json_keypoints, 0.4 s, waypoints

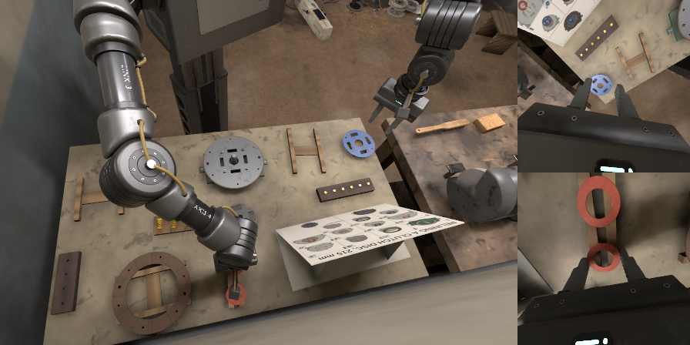R 583 -313 32, 0 0 -100, -41 -91 0, 56. L 550 200 309, 0 0 -100, -97 -22 0, 43. Base. Camera 672 -391 878, -31 34 -89, 61 79 9
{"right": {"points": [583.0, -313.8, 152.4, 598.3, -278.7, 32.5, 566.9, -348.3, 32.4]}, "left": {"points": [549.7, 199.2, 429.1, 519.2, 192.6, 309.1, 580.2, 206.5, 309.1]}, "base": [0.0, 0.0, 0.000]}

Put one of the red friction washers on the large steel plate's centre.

{"right": {"points": [561.0, -298.5, 212.6, 574.3, -267.7, 92.7, 546.8, -328.5, 92.6]}, "left": {"points": [549.1, 199.2, 429.2, 519.0, 192.8, 309.1, 580.0, 206.7, 309.4]}, "base": [0.0, 0.0, 0.001]}
